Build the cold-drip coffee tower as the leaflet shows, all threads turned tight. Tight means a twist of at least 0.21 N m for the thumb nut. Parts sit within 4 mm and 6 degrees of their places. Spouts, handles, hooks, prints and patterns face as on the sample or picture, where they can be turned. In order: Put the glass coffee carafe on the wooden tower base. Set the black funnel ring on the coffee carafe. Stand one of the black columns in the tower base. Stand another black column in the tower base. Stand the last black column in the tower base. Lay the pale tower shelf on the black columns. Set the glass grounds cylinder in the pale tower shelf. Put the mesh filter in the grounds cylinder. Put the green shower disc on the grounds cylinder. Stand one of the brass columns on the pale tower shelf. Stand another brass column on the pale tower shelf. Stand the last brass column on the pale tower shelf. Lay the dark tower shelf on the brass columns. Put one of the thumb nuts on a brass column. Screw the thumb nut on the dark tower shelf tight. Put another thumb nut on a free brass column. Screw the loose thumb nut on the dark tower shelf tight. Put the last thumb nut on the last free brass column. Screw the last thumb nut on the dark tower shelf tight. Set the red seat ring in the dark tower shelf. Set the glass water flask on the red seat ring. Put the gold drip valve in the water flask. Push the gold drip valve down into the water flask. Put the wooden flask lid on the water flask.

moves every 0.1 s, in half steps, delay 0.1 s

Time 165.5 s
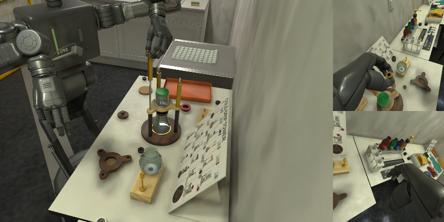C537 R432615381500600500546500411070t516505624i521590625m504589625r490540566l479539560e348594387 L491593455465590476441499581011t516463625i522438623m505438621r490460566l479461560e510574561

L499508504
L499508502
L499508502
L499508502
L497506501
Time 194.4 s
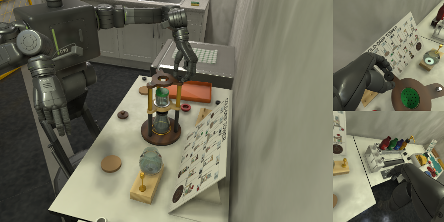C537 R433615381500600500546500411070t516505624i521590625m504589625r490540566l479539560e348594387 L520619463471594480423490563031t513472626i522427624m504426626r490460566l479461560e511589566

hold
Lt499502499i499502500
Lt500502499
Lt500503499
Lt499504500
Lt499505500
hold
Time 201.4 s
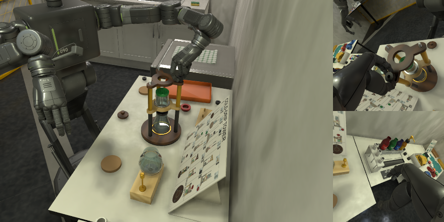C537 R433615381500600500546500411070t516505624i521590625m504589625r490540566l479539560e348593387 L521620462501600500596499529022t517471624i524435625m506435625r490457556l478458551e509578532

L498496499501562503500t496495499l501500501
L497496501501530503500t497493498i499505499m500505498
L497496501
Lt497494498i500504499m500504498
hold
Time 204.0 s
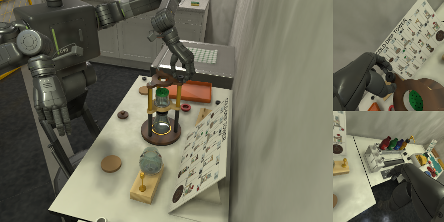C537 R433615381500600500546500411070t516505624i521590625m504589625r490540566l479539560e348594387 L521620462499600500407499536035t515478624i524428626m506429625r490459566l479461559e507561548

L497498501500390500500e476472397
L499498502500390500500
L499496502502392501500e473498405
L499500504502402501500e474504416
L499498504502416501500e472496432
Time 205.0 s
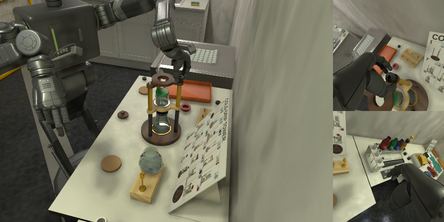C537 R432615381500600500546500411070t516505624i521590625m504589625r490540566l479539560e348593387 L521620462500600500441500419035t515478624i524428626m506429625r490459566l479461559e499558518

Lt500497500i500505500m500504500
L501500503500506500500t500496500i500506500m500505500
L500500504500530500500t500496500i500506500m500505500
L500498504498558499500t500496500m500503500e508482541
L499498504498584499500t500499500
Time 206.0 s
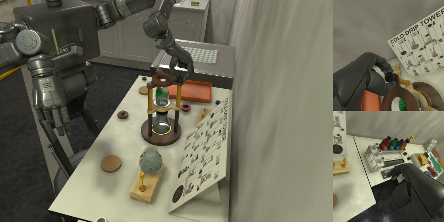C537 R432615381500600500546500411070t516505624i521590625m504589625r490540566l479539560e348594387 L521620462499600501403499522021t516472624i523437625m506435625r490460563l479461556e505556546

L499496504498606499500
L499498504500602500500r500500497l500500498e511540574
L501498503499596502500
L501496503499588502500r500499497l500500498
L501496503497584501500
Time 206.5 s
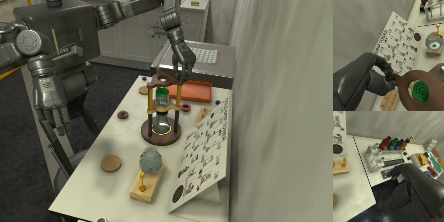C537 R432615381500600500546500411070t516505624i521590625m504589625r490540566l479539560e348594387 L521620462500600501456499590021t517471624i523436625m507435625r490459559l479460553e508566563

L501498503497584501500
L501496503499582502500r499499499l500499499
L501496503502588501500
L502498501500594500500
L502498501499600502500t497491498r500499499l500499499e509526429
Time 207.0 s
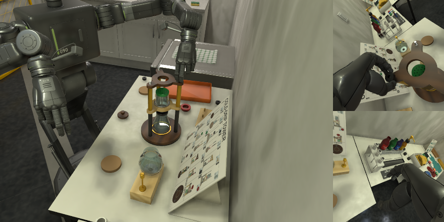C537 R432615381500600500546500411070t516505624i521590625m504589625r490540566l479539560e348594387 L521620462501600501533499594021t517471624i524436625m507435625r490458557l478459552e511576558

L499496502501604503500
L500496500501608503500
L500498500501610503500t496492498e487510380
L499496502501600503500t496494498i500504499m499505498
L499496502502588501500t496495498m499504498
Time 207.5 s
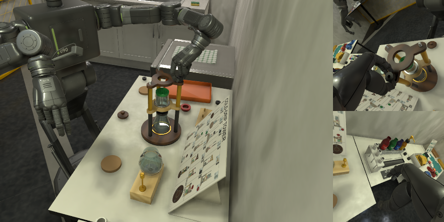C537 R432615381500600500546500411070t516505624i521590625m504589625r490540566l479539560e348593387 L521620462501600500596499529021t517471624i524436625m506435625r490457556l478458551e510579532

L497496501502562501500t496496499
L497496501502530501500m500506498
Lt497492498i499506499m500507498
Lt498491498
hold
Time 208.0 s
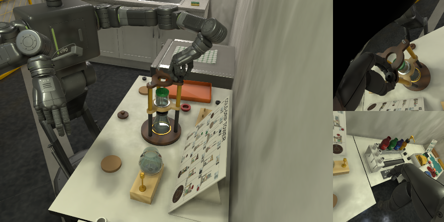C537 R432615381500600500546500411070t516505624i521590625m504589625r490540566l479539560e348593387 L521620462501600500600499501021t516471624i524436626m506435625r490457556l478458551e507580523

Lt499494499i499504499m500505499
Lt499498499i500501499m500502499
L497498501501494503500t500501500i500499500m500499500
L497498501501470503500t500502500i500499500e507494526
L497498501502442501500t500502500i500498500m500498500
L499498504500416500500t500502500i500498500m500498500
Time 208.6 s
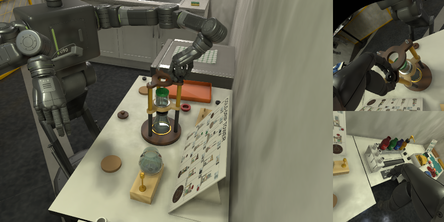C537 R432615381500600501546500411070t516505624i521590625m504589625r490540566l479539560e348594387 L521620462501600501598499522025t516473624i525433626m506433626r490457556l478458551e509579529

L499498504498398499500t500504500i500494500m500495500r500501501l500501501
L498498506499392502500t499504500i499495500r500503503e512494617
L497496503499392502500r500502506l501502505
L497496501497392501500i499500499l501501504e495474588
L496498500498396499500r500500503l501502504
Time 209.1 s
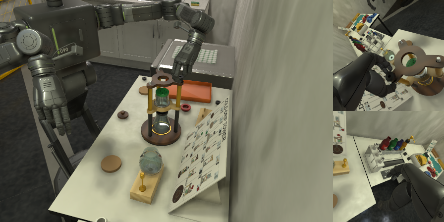C537 R433615381500600500546500411070t516505624i521590625m504589625r490540566l479539560e348594387 L522620462500600501540499592035t515477624i524428625m506428626r490460561l479460555e511576556

L496498500498402499500r500500502l500500504e486456550
L498496499497412501500r500500502l500500504
L498498499499416502500r500500502
L497498501500416500500r500500502
L497496501500416500500r500500502
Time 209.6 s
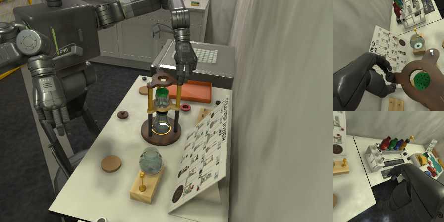C537 R433615381500600500546500411070t516505624i521590625m504589625r490540566l479539560e348594387 L521620462500600501461499592035t515478624i523428625m506428626r490460564l478461560e508566563

L497498501500408500500e500484466
L500498500500398500500
L501498498500394500500
L500498500500392500500e486466405
L497498501500390500500
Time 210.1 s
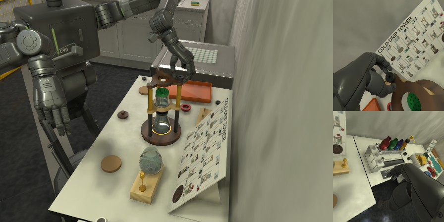C537 R433615381500600500546500411070t516505624i521590625m504589625r490540566l479539560e348594387 L521620462499600499404499527035t515478624i523428625m506428626r490460566l478461560e506559548

L497496501503388499500
L497498501502390501500e472484396
L497500503502390501500
L499498504502402501500
L497500503502418501500e479510435
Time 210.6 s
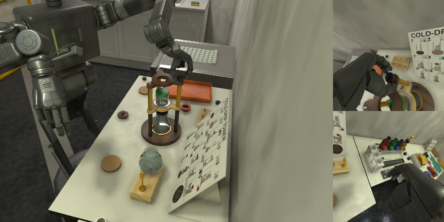C537 R432615381500600500546500411070t516505624i521590625m504589625r490540566l479539560e348593387 L521620462500600500423500436035t515478624i523428625m506428626r490460566l478461560e501557524

L499498504500446500500
hold
hold
hold
hold
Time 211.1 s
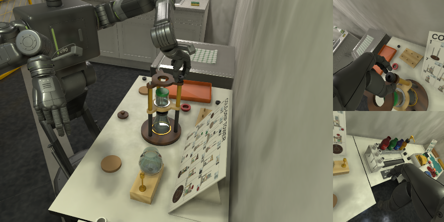C537 R432615381500600500546500411070t516505624i521590625m504589625r490540566l479539560e348593387 L521620462500600500440500420035t515478624i523428625m506428626r490460566l478461560e499558519

L502500501500500500500
hold
L501498503
hold
hold
hold
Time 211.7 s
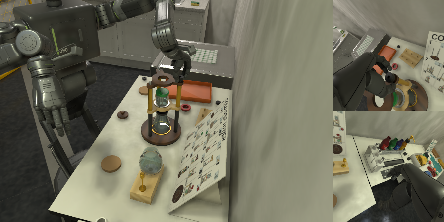C537 R432615381500600500546500411070t516505624i521590625m504589625r490540566l479539560e348593387 L521620462500600500440500420035t515478624i523428625m506428626r490460566l478461560e499558519

L499498504m500502499
L499498504500506500500t500496500i500503500m500506499
L499498504500530500500e502488518
L499498502500558500500t500496500i500503500m500505500
L499498504499584502500t500497500i500503500
L500498504499600502500t500497500i500503500e520486580
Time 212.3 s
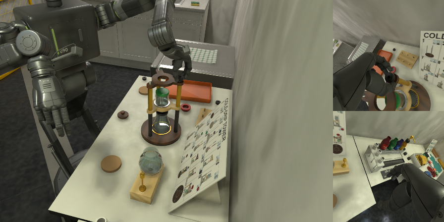C537 R432615381500600501546500411070t516505624i521590625m504589625r490540566l479539560e348593387 L521620462500600500420500440026t515474624i523432625m506434625r490460566l478461560e501556526

L500498504498608499500t500502500i500503500m500499500
L499498504498608499500t500497499i500499500m500502499
L499498502500608500500t500491498i500501500m500504499r500499498l501500498e521518599
L501498503500608500500t501486497i500503499m500507498r500500497
L501498503500606500500r500500497l501500497
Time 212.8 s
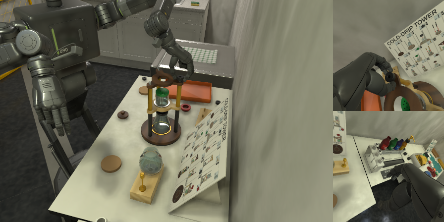C537 R432615381500600500546500411070t516505624i521590625m504589625r490540566l479539560e348594387 L521620462500600501405499532023t516473624i523434625m506435625r490459565l479461559e506558551

L501498503497602501500i500503499m500506498r500500497e511538574
L501498503497596501500t499488497r500500497l501500497
L501498503497588501500r500500497
L502498501499582502500t498489497m500507498r500500497l500500498
L502498501499582502500r500499497l500500498
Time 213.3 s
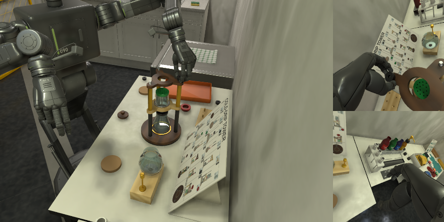C537 R433615381500600500546500411070t516505624i521590625m504589625r490540566l479539560e348594387 L521620463500600501463500593022t517471624i524435624m506435625r490460560l479461555e508568564

L502498501499584502500
L502498501499586502500r500499498l500499498
L500498500499594502500
L500498500499600502500
L500498500501604503500r499499499l500499499e504518410
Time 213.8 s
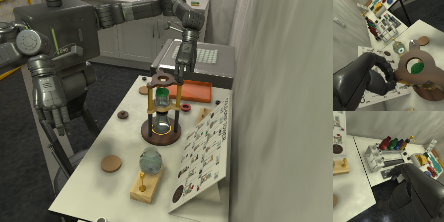C537 R432615381500600500546500411070t516505624i521590625m504589625r490540566l479539560e348594387 L521620463501600500541499591022t517471624i524434625m507435625r490459557l479460552e511578555

L500498500502608501500
L498498499502610501500
L497498501501602503500t497490497i499504499r500498499l500499499e480504382
L497498501501588503500
L497496501501562503500
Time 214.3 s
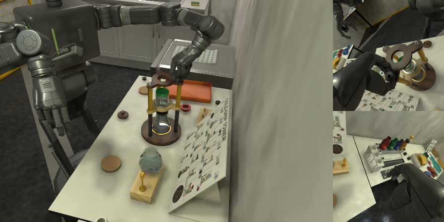C537 R432615381500600500546500411070t516505624i521590625m504589625r490540566l479539560e348593387 L522620462501600499598499522022t517471624i524434625m507435626r490457556l478458551e508579528

L497496503502530501500
L497496503502508501500
hold
Lt496494499i500502500m499506498
hold
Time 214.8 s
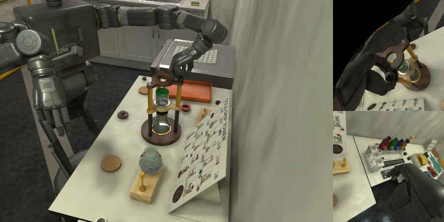C537 R432615381500600500546500411070t516505624i521590625m504589625r490540566l479539560e348593387 L522620462500600500600500502022t516471624i524434625m507435626r490457556l478458551e507579523

hold
L497498501t499496499i500501500m500503499
L497498501500494500500t501500500i500500499m501500500
L497498501500470500500t501501500i500499500m501499500
L499500502500442500500t500501500i500498500m500498500e518496560
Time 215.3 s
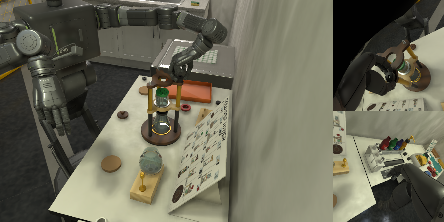C537 R432615381500600500546500411070t516505624i521590625m504589625r490540566l479539560e348593387 L521620462500600500600500506024t516473625i524434625m506434626r490457556l478458551e508580526

L500500504500418500500t500501499i500497500m500497500
L500498504500402500500t500502500i500497500m500497500
L499496504498392499500t500504500i500496500m500497500e513496614
L497496503498390499500t499504500m500496499r500501502l500501501
L497496501498394499500i500499501m500498500r500502506l501502505e495474590
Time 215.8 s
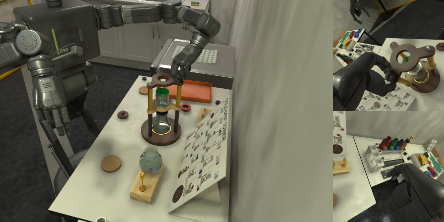C537 R433615381500600500546500411070t516505624i521590625m504589625r490540566l479539560e348593387 L522620462501600501564499577031t516476624i524429625m506430626r490457556l478458551e512578552

L497500501497396501500m500499500r500502504l500502504e488464572
L497498501497402501500r500502506l501502506
L497496501498412499500r500501505e485454529
L498496499500416500500r500501505l501500504
L498496499500416500500r500500502l500500502
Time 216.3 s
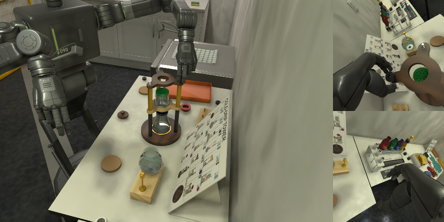C537 R432615381500600500546500411070t516505624i521590625m504589625r490540566l479539560e348594387 L522621463500600501482499598034t515478624i524429626m506428626r490460564l479461558e508567564

L497498501500416500500r500500501e487450478
L497498501500410500500
L497496501500404500500e485450443
L498498499500400500500
L500498500500394500500e480460410
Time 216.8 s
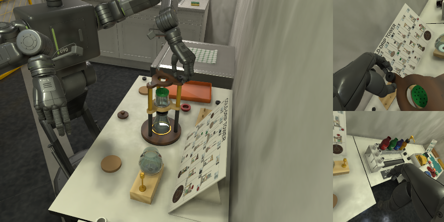C537 R432615381500600500546500411070t516505624i521590625m504589625r490540566l479539560e348594387 L521620463499600500417499556034t515478624i524429626m506428626r490460566l478461559e505555552

L500498500500392500500
L499498502501390498500
L497498501502390501500e474492397
L497498501502390501500
L497498503500398500500
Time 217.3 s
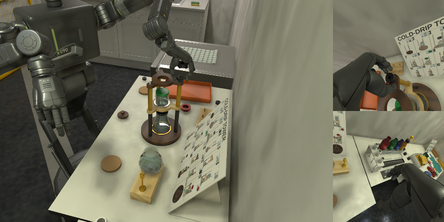C537 R432615381500600500546500411070t516505624i521590625m504589625r490540566l479539560e348593387 L522620462500600499407500463034t515478624i524429626m506428626r490460566l478461559e499551527

L497500503500412500500
L499500504499440502500e487514455
L499500504499472502500
hold
L499496504500500500500
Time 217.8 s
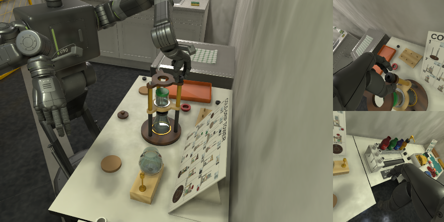C537 R432615381500600500546500411070t516505624i521590625m504589625r490540566l479539560e348594387 L521620462500600499441499419034t515478624i524429626m506428626r490460566l478461559e496554518

hold
Lt500498500i500504500m500503500
Lt500496500i500506500m500506500
L499500502500506500500t500496500
L499500502500530500500t499496500
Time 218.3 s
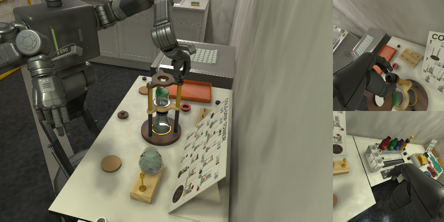C537 R432615381500600500546500411070t516505624i521590625m504589625r490540566l479539560e348594387 L521620462500600500440500420028t516475624i524433626m506432626r490460566l478461559e496554518

L499498504500558500500t499500500i500502499
L500498504500584500500t500496499i499504499m500503499r500500499l501500499
L500498504500600500500t501491498i499506499m500505498r500500497l501499497e520484578
L499498504498606499500t501488497i499507498m500506497
L499498502498608499500m500505498r500500497l501500497e524504596
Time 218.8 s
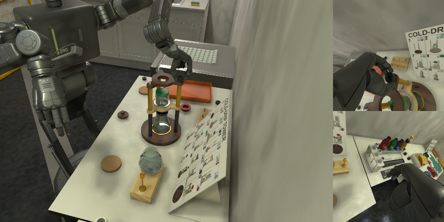C537 R432615381500600500546500411070t516505624i521590625m504589625r490540566l479539560e348593387 L521620462500600500404500474022t516473624i524436626m506435625r490460564l479461557e501551535

L499498502500606500500t500489497i499508498m500506498r500500497l500500498
L499496502500606500500l500500498
L499496502500604500500r500500497l500500498e517536592
L499496504497602501500t499489497i499507498l500499498
L499496504497594501500t499490498i499506498m500504499r500499497l500499498
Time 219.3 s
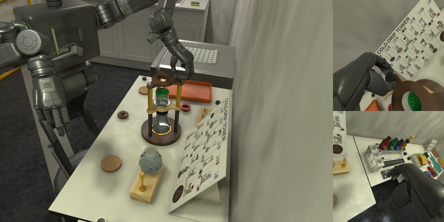C537 R433615381500600500546500411070t516505624i521590625m504589625r490540566l479539560e348594387 L521620462500600501423500564021t516473624i524437625m507436625r490460560l479460554e506559558

L499496502500584500500t499491498l500499498e510534538
L499496502500580500500t499492499
L499498502500582500500t499494499i499505499m500503499r500499499l500499499
L501498503499582502500t499495499i499504499
L501498503499584502500t498497499i499503499m500501499r499499501l500500501
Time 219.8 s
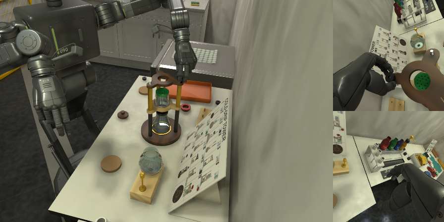C537 R432615381500600500546500411070t516505624i521590625m504589625r490540566l479539560e348593387 L521620462501600500489500599022t516473624i524436626m507436625r490459557l478459551e509569563

L501498503499590502500t498498499r499500502l501501502
L499498502501594503500t498499500m500501500r500500503l501501503
L497498501501602503500r500501503l501501503e506522415
L497498503501608503500t499494498i499508498m500503499l500500501
L497498503502610501500i499507498r500499499l500500499
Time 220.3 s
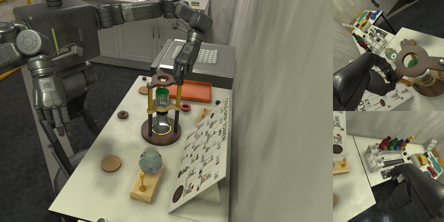C537 R433615381500600500546500411070t516505624i521590625m504589625r490540566l479539560e348594387 L522620462501600500567500574024t515473625i524434626m507435626r490459561l479460555e511577546

L497498503502606501500t500496499i499506499r500499498l500499498
L497496503501594503500t500495499i499508498r500499498e473498390
L498496506501572503500t500494499m500503499r500499498l500499499
L498496506500538500500r500499498l500500499
Lt501494499l500500499
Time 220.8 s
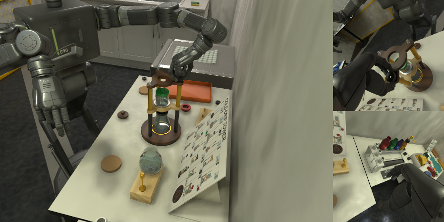C537 R432615381500600500546500411070t516505624i521590625m504589625r490540566l479539560e348594387 L521620462499600500600501504023t514473624i524435626m507435625r490458558l478459553e507578524

Lt501495499i499506499
Lt502494499
Lt502495499i499505499
Lt501498500i499502500m500501500
L500498504t499500500i500500499m500499500
L500498504500478500500t500501500i500499500
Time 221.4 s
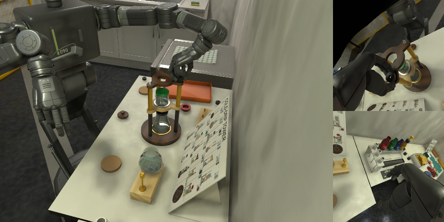C537 R432615381500600500546500411070t516505624i521590625m504589625r490540566l479539560e348594387 L521620462500600500600500502024t514474624i524435626m507435626r490457557l478459552e507578523

L501500503500450500500t500502500i500498500m500498500
L501500503500424500500t500503500i500498500m500498500
L500498504500404500500t500504500i500496500m500496500e520492608
L499498504498394499500t501503500i500494499m500495500r500500502l500500502
L497496503498392499500i499496500r500503504l500500503
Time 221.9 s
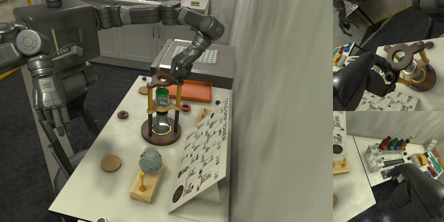C537 R433615381500600500546500411070t516505624i521590625m504589625r490540566l479539560e348594387 L522621462500600501581499558031t514477624i524431626m507431626r490457557l478459552e511577545

L496496500498394499500r500503504l500500504e497480595
L496496499498398499500r500501502l501502505
L496498499497404501500r500500502l501502503e485456558
L497498501497412501500r500501503l501501503
L497496501498418499500r500500502
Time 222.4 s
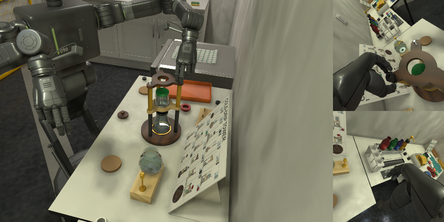C537 R432615381500600500546500411070t516505624i521590625m504589625r490540566l479539560e348594387 L522621462500600500504500600035t514478624i523428626m507428626r490460562l479461558e509568563

L496496500500418500500r500500502l500500501e484448498
L497498501500420500500r500500502e488458485
L500498500500418500500r500500502e494474475
L498498499500410500500
L498498499500404500500
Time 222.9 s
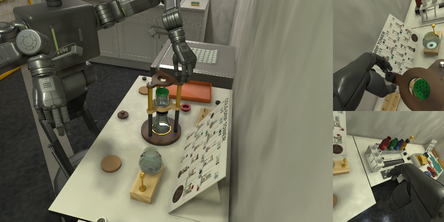C537 R432615381500600500546500411070t516505624i521590625m504589625r490540566l479539560e348593387 L521621462500600500435499576035t514478624i523428626m507428626r490460566l478461559e506559558

L500496500500398500500e485462420
L499498502500394500500
L497496501501390498500e476472397
L497498501502390501500
L497498501502388501500e474496397
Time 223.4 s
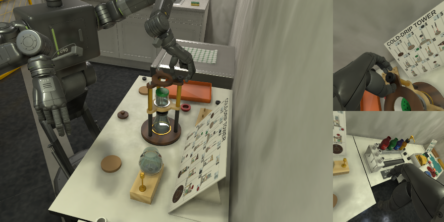C537 R432615381500600500546500411070t516505624i521590625m504589625r490540566l479539560e348593387 L522620462500600499400500494035t514478624i523428626m507428626r490460566l478461559e501552535

L499500504502392501500
L499500504500404500500
L497500503500422500500e484518441
L497498503500452500500
L499498504500482500500
